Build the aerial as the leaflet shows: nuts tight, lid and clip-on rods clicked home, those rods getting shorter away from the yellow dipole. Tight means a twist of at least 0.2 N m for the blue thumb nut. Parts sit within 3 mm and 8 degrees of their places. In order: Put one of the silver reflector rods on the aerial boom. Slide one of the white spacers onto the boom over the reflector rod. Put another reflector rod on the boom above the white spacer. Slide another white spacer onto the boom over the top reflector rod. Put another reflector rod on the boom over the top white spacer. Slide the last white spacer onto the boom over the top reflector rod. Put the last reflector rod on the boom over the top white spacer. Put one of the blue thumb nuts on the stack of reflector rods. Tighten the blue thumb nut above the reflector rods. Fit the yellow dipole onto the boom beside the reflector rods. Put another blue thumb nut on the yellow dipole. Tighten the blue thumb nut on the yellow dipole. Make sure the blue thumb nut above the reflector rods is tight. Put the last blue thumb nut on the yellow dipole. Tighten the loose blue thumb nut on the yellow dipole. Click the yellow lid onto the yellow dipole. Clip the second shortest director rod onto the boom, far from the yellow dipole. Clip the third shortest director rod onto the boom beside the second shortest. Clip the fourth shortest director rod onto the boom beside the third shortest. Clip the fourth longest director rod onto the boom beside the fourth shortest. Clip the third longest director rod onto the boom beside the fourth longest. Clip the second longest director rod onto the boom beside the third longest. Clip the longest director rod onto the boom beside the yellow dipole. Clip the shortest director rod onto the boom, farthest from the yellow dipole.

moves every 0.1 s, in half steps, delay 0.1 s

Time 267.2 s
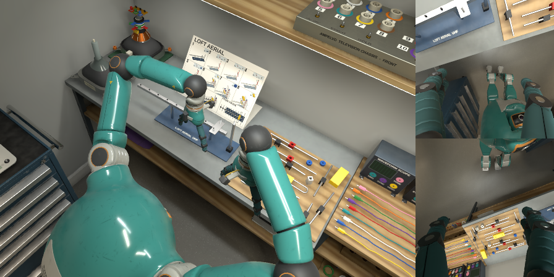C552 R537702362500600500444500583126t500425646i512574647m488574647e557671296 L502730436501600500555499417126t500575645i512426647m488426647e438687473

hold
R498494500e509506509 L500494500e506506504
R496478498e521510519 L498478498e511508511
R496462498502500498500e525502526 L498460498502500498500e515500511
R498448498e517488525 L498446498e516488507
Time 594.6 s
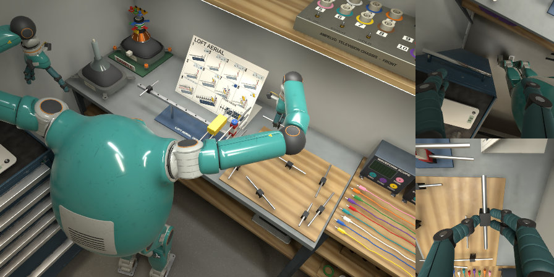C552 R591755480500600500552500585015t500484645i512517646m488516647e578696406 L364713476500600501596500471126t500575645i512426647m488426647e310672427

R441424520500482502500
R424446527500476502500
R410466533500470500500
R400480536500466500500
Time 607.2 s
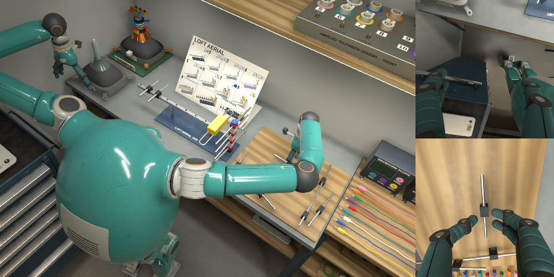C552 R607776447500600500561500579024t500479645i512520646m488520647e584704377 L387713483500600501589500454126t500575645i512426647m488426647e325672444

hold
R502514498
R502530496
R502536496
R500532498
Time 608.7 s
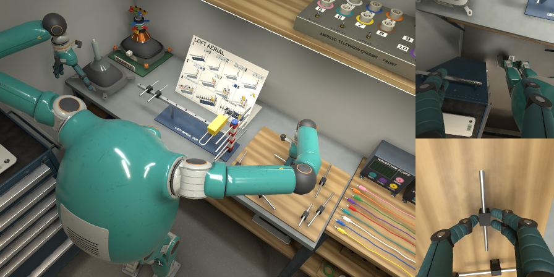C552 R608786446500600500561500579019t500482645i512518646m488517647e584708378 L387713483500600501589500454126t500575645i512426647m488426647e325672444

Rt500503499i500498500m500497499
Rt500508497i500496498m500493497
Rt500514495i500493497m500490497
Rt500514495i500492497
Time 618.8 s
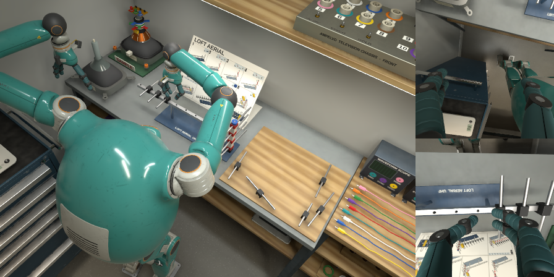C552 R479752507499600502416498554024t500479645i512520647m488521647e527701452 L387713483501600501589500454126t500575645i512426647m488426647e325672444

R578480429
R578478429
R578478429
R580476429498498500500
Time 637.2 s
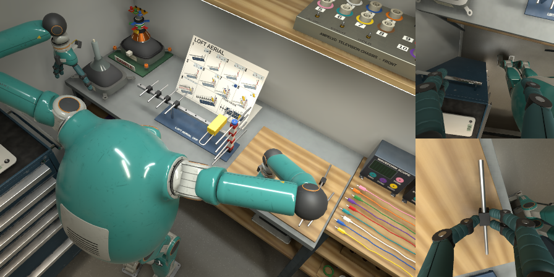C552 R571786410500600500418500442015t500483645i512515646m488516646e578687348 L387713483500600501589500454126t500575645i512426647m488426647e325672444

R500464500
R500460500
R500464500
R500472500
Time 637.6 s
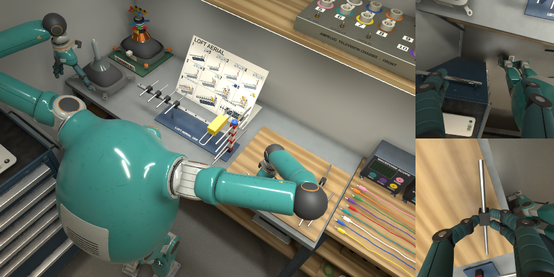C552 R571778410500600500418500442015t500483645i512515646m488515646e576682346 L387713483500600501589500454126t500575645i512426647m488426647e325672444

R500486500
hold
hold
R491482511500504500500
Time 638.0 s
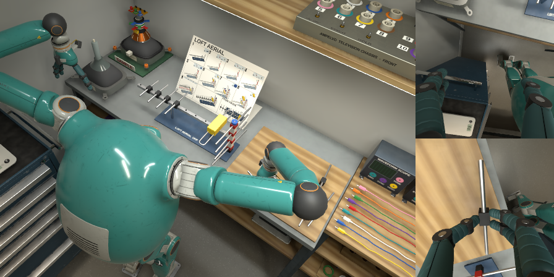C552 R571776410500600500418500442015t500483645i512515646m488515646e575680345 L387713483500600501589500454126t500575645i512426647m488426647e325672444

R480460525500510500500
R468440538500514500500
R459428548498516500500
R457420551498518500500
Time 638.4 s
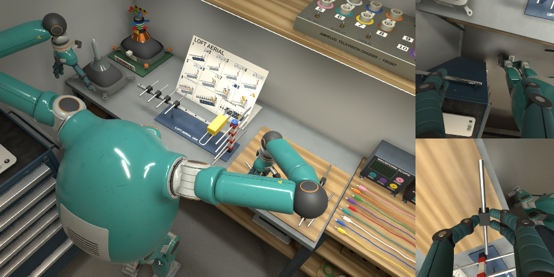C552 R566766416500600500414500449015t500483645i512515646m488515646e576681346 L387713483500600501589500454126t500575645i512426647m488426647e325672444

R457418551500520502500
R455418551500520502500
R455420551500518500500e518516561
R453426555500518500500
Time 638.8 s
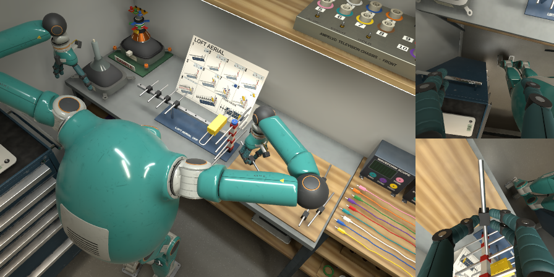C552 R556748427500600500408500462015t500483645i512515646m488515646e580685355 L387713483500600501589500454126t500575645i512426647m488426647e325672444

R450436559500520502500
R444456567500524502500
R438478572500528500500
R431492578500530500500
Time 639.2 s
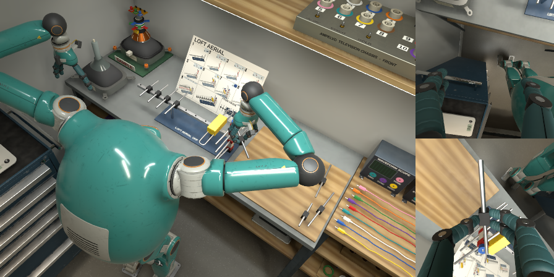C552 R545736441500600500403500477015t500483645i512515646m488515646e583689374 L387713483500600501589500454126t500575645i512426647m488426647e325672444

R429498580500530502500e481512617
R429502580500530502500
R431506580502530500500
R431516578502530500500
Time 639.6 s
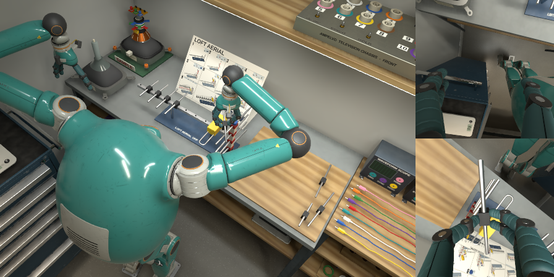C552 R530735458499600500400499500015t500483645i512515646m488515646e579693401 L387713483500600501589500454126t500575645i512426647m488426647e325672444

R431520578500530500500
R433524578500528500500
R433528578502528502500
R433530576502528502500
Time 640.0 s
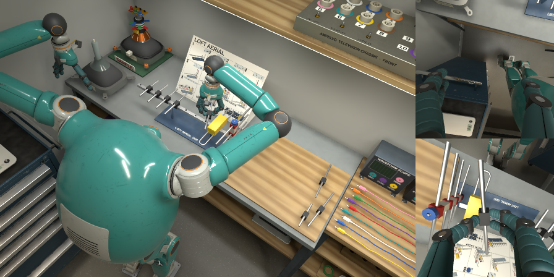C552 R515740475500600500402500522015t500483645i512515646m488515646e569696422 L387713483500600501589500454126t500575645i512426647m488426647e325672444

R433528576502528500500
R433528578502528500500
R433528576502528500500e426506560
R440526568502526500500e429502550
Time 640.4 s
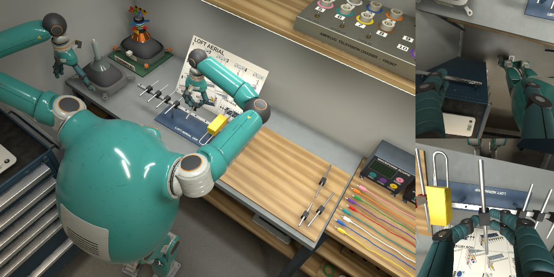C552 R500747492499600500409499542015t500483645i512515646m488515646e554699438 L387713483500600501589500454126t500575645i512426647m488426647e325672444

R448522559502522500500
R463520544502516502500
R476516527502510502500
R489508511
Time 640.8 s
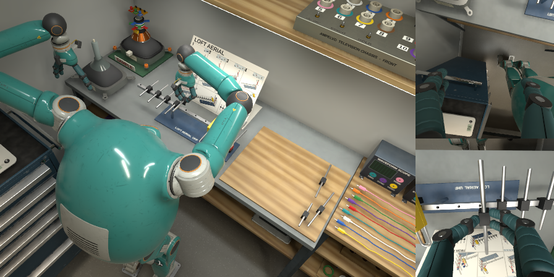C552 R490751504499600501417499555015t500483645i512515646m488515646e540700447 L387713483500600501589500454126t500575645i512426647m488426647e325672444

R498502504
R500500500500500500500
hold
R502502498
R507512490
R511526481502500498500
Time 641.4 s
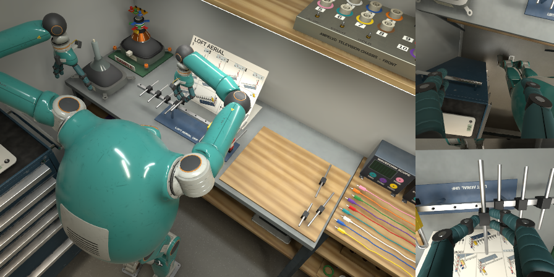C552 R490752505499600501417498556015t500483645i512515646m488515646e538701448 L387713483500600501589500454126t500575645i512426647m488426647e325672444

R511532479
R511532483
R507528490
R502522496
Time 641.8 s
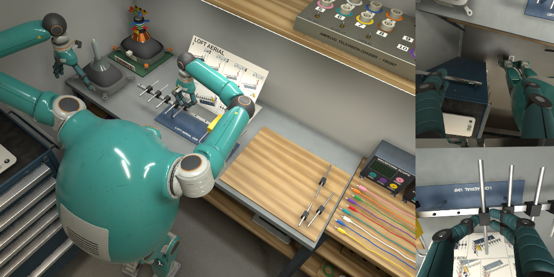C552 R492758501500600502417499556015t500483645i512515646m488515646e543704445 L387713483500600501589500454126t500575645i512426647m488426647e325672444

R500518500
R500516500
R500510500
hold
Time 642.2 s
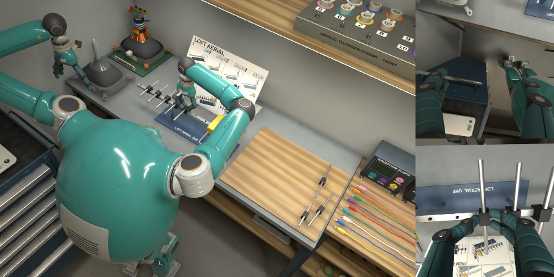C552 R492762500500600502417499556015t500483645i512515646m488515646e543707445 L387713483500600501589500454126t500575645i512426647m488426647e325672444

hold
Rt500521491i500483494m500484494
R500508500t500531482i500475488m500475488
R500514500t500533480i500473486m500473487
R500520500
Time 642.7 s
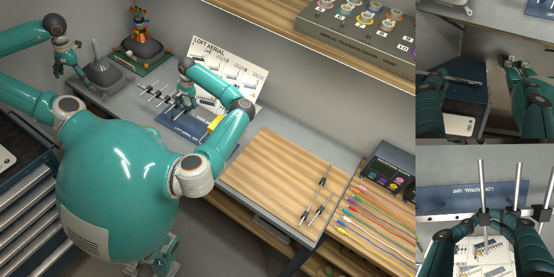C552 R492762500500600502417498556014t500484645i512515646m488515646e543707445 L387713483500600501589500454126t500575645i512426647m488426647e325672444

R500526500t500532481
R500532500i500473487
hold
hold
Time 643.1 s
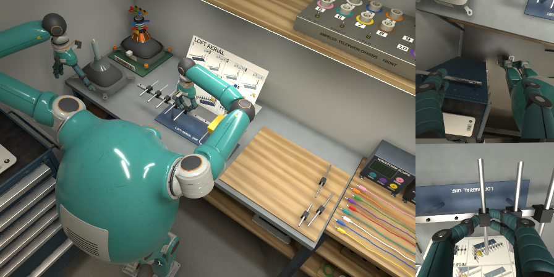C552 R492763501500600503417498556013t500485644i512514645m488515646e543707445 L387713482500600501589500454126t500575645i512426647m488426647e325672444

R500520498
R500508498
R500500500
R500492500
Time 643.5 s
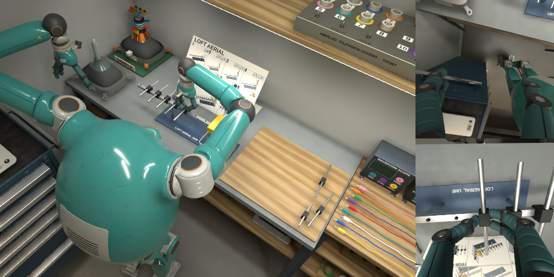C552 R492763501499600503417498556013t500484644i512514645m488515645e544707445 L387713483500600501589500454126t500575645i512426647m488426647e325672444

hold
hold
hold
hold
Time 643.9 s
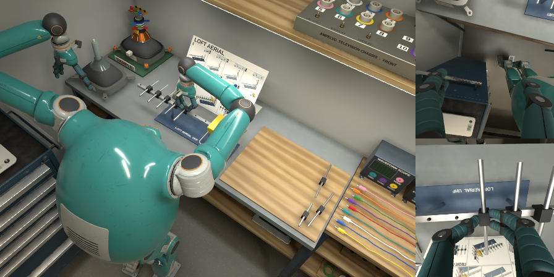C552 R492762501499600502417498556014t500484644i512514646m488515646e544707445 L387713483501600501589500454126t500575645i512426647m488426647e325672444

Rt500526487i500479491m500479491
Rt500509497i500493498m500493498
R500494498t500499500i500501500m500501500
Rt500498500i500502500m500502500
Rt500498499i500502499m500502499
hold
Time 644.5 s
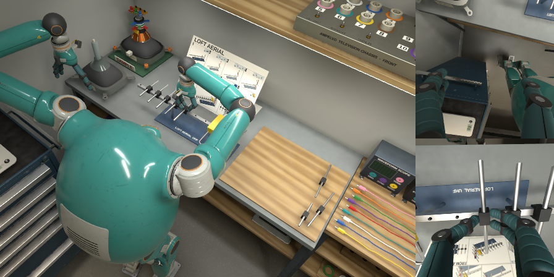C552 R492762500500600502417498556018t500482645i512517646m488517646e544707445 L387713483501600501589500454126t500575645i512426647m488426647e325672444

hold
Rt500501500
R500500500t500501500
R500488500
R500474500
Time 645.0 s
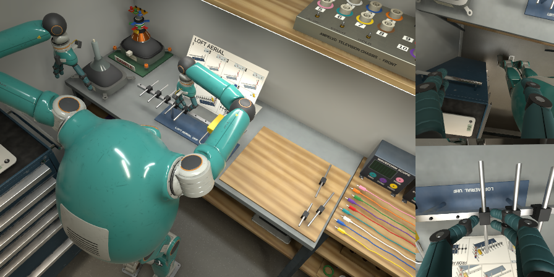C552 R492761500500600502417499556019t500481644i512518646m488518646e543707445 L387713483500600501589500454126t500575645i512426647m488426647e325672444

R500470500t500499501i500502501m500501501e500476502
R500474500t500498501m500502501
R500484500
Rt500498500
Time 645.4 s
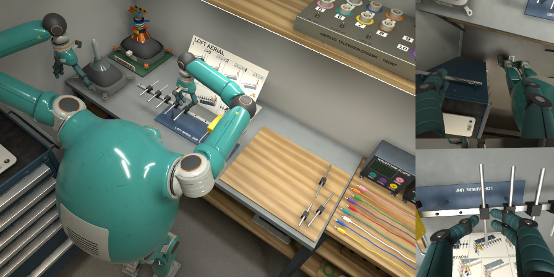C552 R492756500500600502417499556021t500481645i512519646m488519646e543703445 L387713483500600501589500454126t500575645i512426647m488426647e325672444

Rt500498500i500501500m500501500
hold
R504500498
R521492491
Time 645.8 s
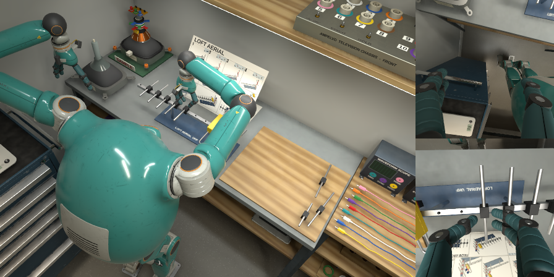C552 R492755500500600502417499556024t500479645i512520646m488520646e543702445 L387713483500600501589500454126t500575645i512426647m488426647e325672444

R541482480
R566470468
R585462459
R591458453
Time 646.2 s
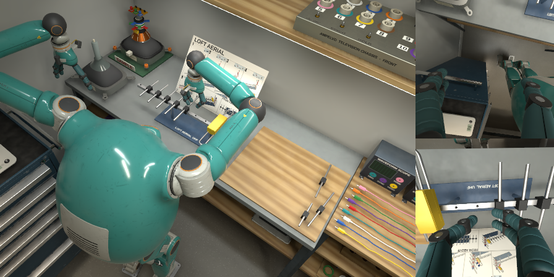C552 R503750495500600502417498556025t500478645i512520646m488520646e551701440 L387713483501600501589500454126t500575645i512426647m488426647e325672444

R591458453
R591458453e558474435
R593460456498498498500e552472433
R593462456
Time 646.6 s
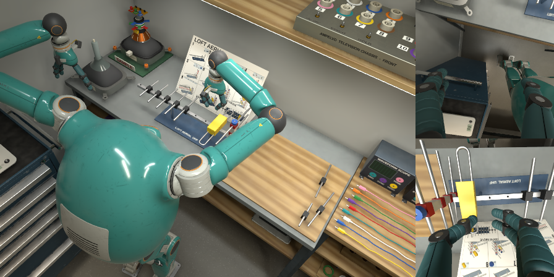C552 R523741485500600502417499556025t500478645i512520646m488520646e565696426 L387713483501600501589500454126t500575645i512426647m488426647e325672444

R593470454
R597484452
R599496452
R599502452
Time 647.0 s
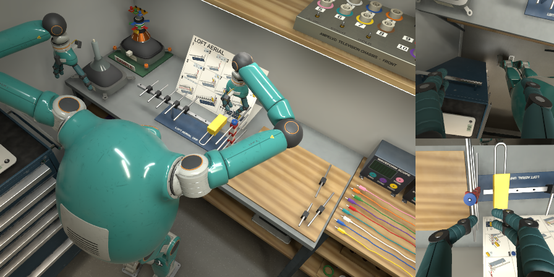C552 R544736474500600502417499555025t500478645i512520646m488520646e575693410 L387713483501600501589500454126t500575645i512426647m488426647e325672444

R597508452498498500500
R595522452e520496427
R593534454
R593542456
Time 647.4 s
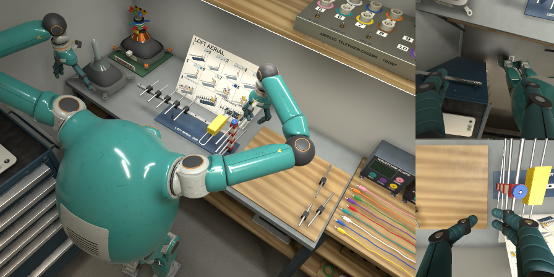C552 R565739464500600501416499555025t500478645i512520646m488520646e581693394 L387713483501600501589500454126t500575645i512426647m488426647e325672444

R591546455
R591546455
R591544455
R591544453500498498500
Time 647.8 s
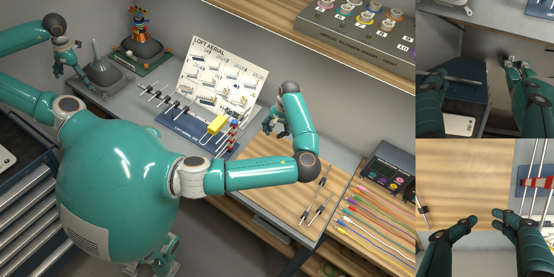C552 R585749454500600501416499555025t500478645i512520646m488520646e583695381 L387713483501600501589500454126t500575645i512426647m488426647e325672444

R591544453
R591546455
R591546455e501504484
R591544455498500500500
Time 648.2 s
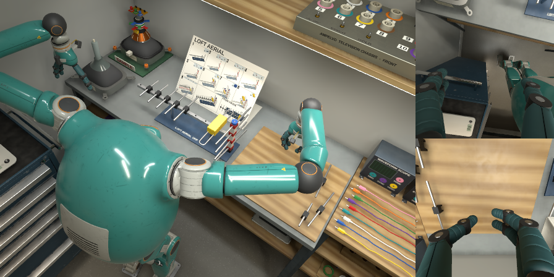C552 R605758444500600501416499554025t500478645i512520646m488520646e584697373 L387713483501600501589500454126t500575645i512426647m488426647e325672444

R591542455
R589546453
R589546453500498498500
R585542459
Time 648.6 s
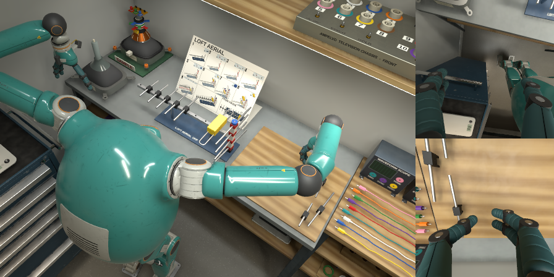C552 R625768434499600500416499554025t500478645i512520646m488520646e584700372 L387713483501600501589500454126t500575645i512426647m488426647e325672444

R576538463
R558528471
R539520480
R521510489
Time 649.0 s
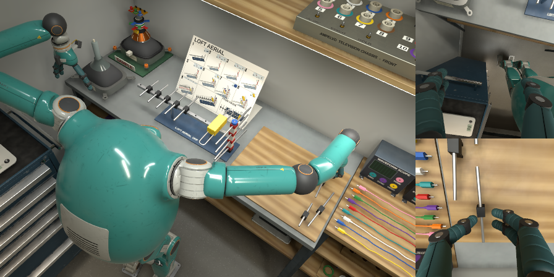C552 R639775427499600500415499553025t500478645i512520646m488520646e584706377 L387713483500600501589500454126t500575645i512426647m488426647e325672444

hold
hold
hold
R500514504
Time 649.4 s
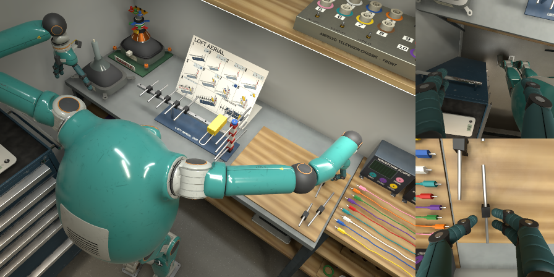C552 R641776426500600500415500553025t500478645i512520646m488520646e584707378 L387713483500600501589500454126t500575645i512426647m488426647e325672444

R500528508
R498534506
R500530502
R500528502
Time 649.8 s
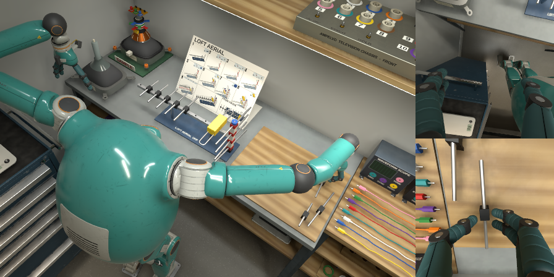C552 R641782427500600500415500553025t500478645i512520646m488520646e584710380 L387713483500600501589500454126t500575645i512426647m488426647e325672444

R500524502
R500514500
hold
hold
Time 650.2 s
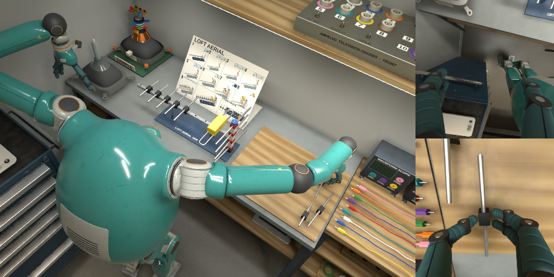C552 R641786427500600500415500553025t500478645i512520646m488520646e583713381 L387713483500600501589500454126t500575645i512426647m488426647e325672444

hold
Rt500504500i500495500m500495500
hold
hold
Rt500504500i500495500m500495500
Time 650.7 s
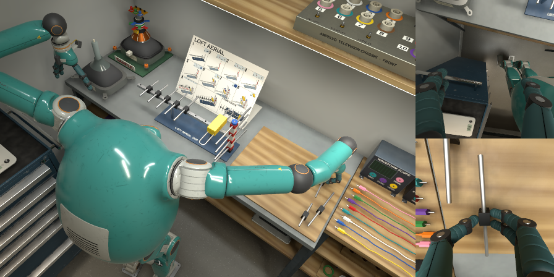C552 R641786427500600500415500553019t500481645i512517647m488517647e583713381 L387713483500600501589500454126t500575645i512426647m488426647e325672444

Rt500501500i500499500m500499500
Rt500506498i500495498m500495498
Rt500511495i500492496m500492496
Rt500513495i500491496m500491496
R500494500i500491497m500491497
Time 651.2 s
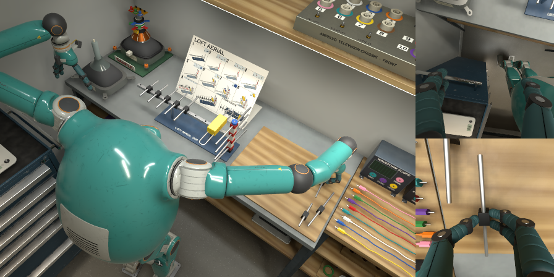C552 R641786427500600500415500553016t500482645i512515646m488515646e583713381 L387713483500600501589500454126t500575645i512426647m488426647e325672444

R500482500
R500470500
R500462500m500490497
R500462500e504474498
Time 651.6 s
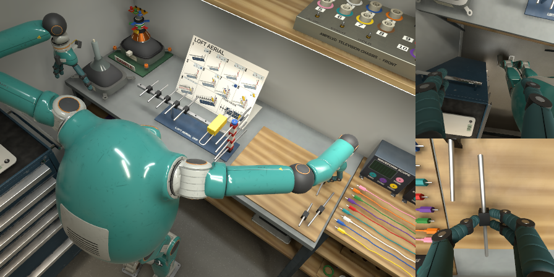C552 R641781427500600500415500553015t500483645i512515646m488515646e584711380 L387713483500600501589500454126t500575645i512426647m488426647e325672444

R500470500
R500480500
hold
R500498500
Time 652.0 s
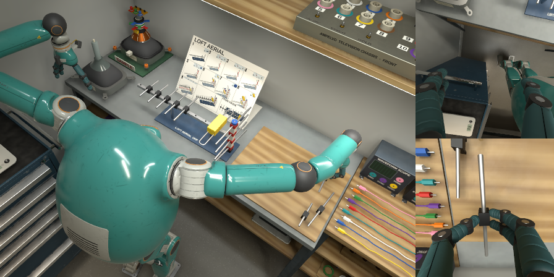C552 R641776427500600500415500553015t500483645i512515646m488515647e584707379 L387713483500600501589500454126t500575645i512426647m488426647e325672444

hold
hold
R481490511
R461480522
R438468530
